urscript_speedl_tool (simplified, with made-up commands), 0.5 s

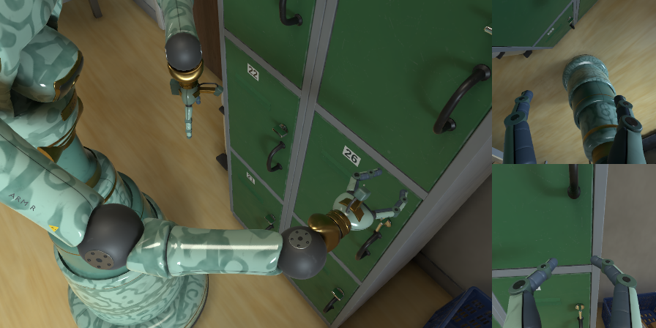R 208 471 303, 79 0 61, 61 0 -79, 35, tips 0 -23 97, 0 23 97. L -111 621 571, 0 100 0, -12 0 -99, 83, tips 0 50 96, 0 -49 97. Camera 1468, 0 81 58, 100 0 0

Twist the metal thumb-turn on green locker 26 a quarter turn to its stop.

right: speedl(in_tool([-0.018, -0.002, 0.000, 0.00, 0.00, 0.00]), a=5)
right: rq_move(146)
right: set_thumb([0.000, 0.000, 0.000])
right: set_index([0.000, 0.000, 0.000])
left: speedl(in_tool([-0.001, 0.000, 0.018, 0.00, 0.00, 0.00]), a=5)
left: rq_move(0)
left: set_thumb([0.000, 0.000, 0.000])
left: set_index([0.000, 0.000, 0.000])
